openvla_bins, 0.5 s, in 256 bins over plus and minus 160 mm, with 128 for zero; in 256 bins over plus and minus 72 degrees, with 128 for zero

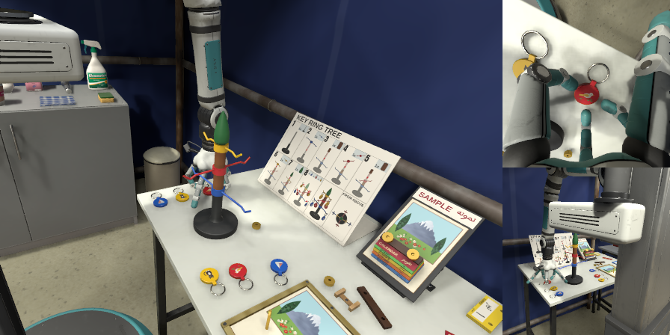R -138 72 972, -11 89 45, 99 7 10, 49, tips 0 -33 134, 111 -36 131, 19 26 133, -19 26 134, -113 -36 129. Base. Camera 1291, 11 -88 -45

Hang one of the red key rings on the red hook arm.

127 138 134 128 128 128 63 128 132 126 128 128 128 126 125 127 131 125 126 128 128 128 128 128 128
